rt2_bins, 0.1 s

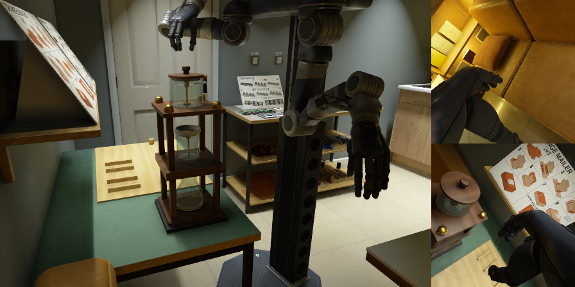R 359 -123 532, 2 0 -100, 95 33 2, 50, tips 15 15 124, 23 79 125, 6 79 125, -10 40 66, -21 39 60. L 223 481 237, 0 0 -100, -70 -72 0, 96, tips 15 12 123, 21 -106 124, 4 -106 125, -13 -107 122, -28 -104 102. Base. Camera 853 857 547, -51 -80 -32, -85 53 0

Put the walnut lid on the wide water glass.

1 128 128 128 128 128 128 122 128 128 128 128 128 128 128 128 128 128 128 128 128 128 128 128 128 128 128 128 128 0 128 128 128 128 128 128 128 128 128 128 128 128 128 128 128 128 128 128
